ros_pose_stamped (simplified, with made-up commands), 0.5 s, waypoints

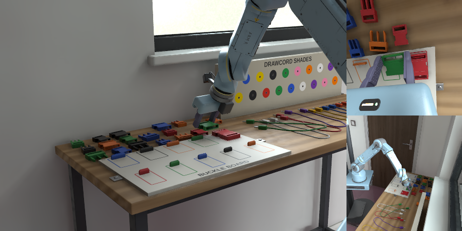R 619 -262 855, 48 -16 -87, -31 -95 0, 46. Base. Camera -1 738 1160, 58 -78 -24, -80 -60 -3
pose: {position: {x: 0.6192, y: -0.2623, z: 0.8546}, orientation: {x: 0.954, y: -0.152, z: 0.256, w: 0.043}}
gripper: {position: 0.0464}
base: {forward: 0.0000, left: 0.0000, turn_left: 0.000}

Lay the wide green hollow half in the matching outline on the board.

pose: {position: {x: 0.6183, y: -0.2265, z: 0.8427}, orientation: {x: 0.951, y: -0.167, z: 0.255, w: 0.044}}
gripper: {position: 0.0365}
base: {forward: 0.0001, left: 0.0000, turn_left: 0.000}
